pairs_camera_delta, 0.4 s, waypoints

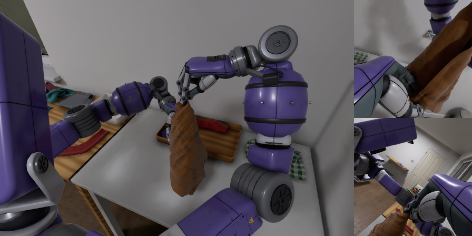R 19 -48 462, -44 67 61, -89 -44 -15, 0, tips 13 49 124, 25 49 125, 3 46 125, -10 44 55. L 2 77 616, -15 95 -28, -98 -10 18, 31, tips 15 -24 125, 23 -70 125, 6 -70 125, -10 -40 66. Base. Camera 1468, -3 -79 -61

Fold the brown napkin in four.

R: position x=+0 y=+0 z=+0 grip=+1 thumb thumb_x=+3 thumb_y=+14 thumb_z=-6 index index_x=-5 index_y=-10 index_z=-4 middle middle_x=+2 middle_y=-7 middle_z=-4 ring ring_x=+0 ring_y=+0 ring_z=+0 | L: position x=+0 y=+4 z=-3 grip=+1 thumb thumb_x=+0 thumb_y=-1 thumb_z=+0 index index_x=+0 index_y=+0 index_z=+0 middle middle_x=+0 middle_y=+1 middle_z=+0 ring ring_x=+0 ring_y=+0 ring_z=+0
